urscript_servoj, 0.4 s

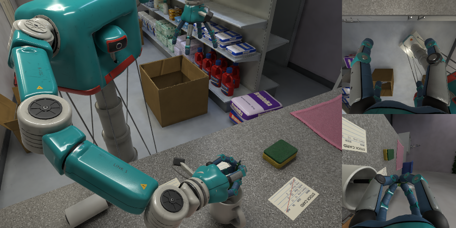R joints 58 56 -73 44 -3 60 121, 633 -345 155, 47 84 -27, 72 -19 66, 11, tips 0 -10 122, 11 0 122, 0 14 121, -14 0 122. L joints 103 32 -72 89 -74 94 -10, 418 25 304, 0 0 -100, 0 -100 0, 126, tips 0 73 123, 73 0 123, 0 -73 123, -73 0 123. Torso joints 570. Camera 641 -717 599, -32 72 -61, 93 36 -6
servoj([1.0158, 0.9819, -1.2803, 0.7743, -0.0477, 1.0420, 2.1186]) # right
rq_move(234) # right
set_thumb([0.000, -0.010, 0.122]) # right
set_index([0.011, 0.000, 0.122]) # right
set_middle([0.000, 0.014, 0.121]) # right
set_ring([-0.014, 0.000, 0.122]) # right
servoj([1.7930, 0.5549, -1.2523, 1.5621, -1.2910, 1.6435, -0.1740]) # left
rq_move(0) # left
set_thumb([0.000, 0.073, 0.123]) # left
set_index([0.073, 0.000, 0.123]) # left
set_middle([0.000, -0.073, 0.123]) # left
set_ring([-0.073, 0.000, 0.123]) # left
set_torso([0.570])

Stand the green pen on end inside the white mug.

servoj([0.9931, 0.9326, -1.2744, 0.7005, -0.0464, 1.0707, 2.0838]) # right
rq_move(255) # right
set_thumb([-0.001, -0.001, 0.117]) # right
set_index([-0.002, 0.001, 0.115]) # right
set_middle([-0.003, -0.001, 0.113]) # right
set_ring([0.003, 0.001, 0.113]) # right
